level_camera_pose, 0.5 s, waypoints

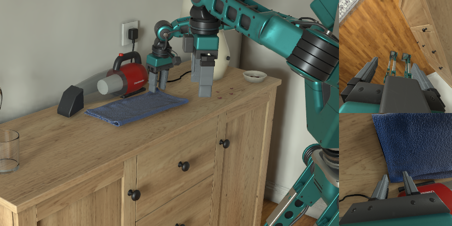R -15 664 1904, -8 99 7, -67 0 -74, 40. L 90 419 1233, 0 100 0, -12 0 99, 94. Camera 696, 2 37 93, 100 -4 0
R496666726492599507433500426040 L523605558500600500488500599094

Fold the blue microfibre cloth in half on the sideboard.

R496669725493599507433500426027
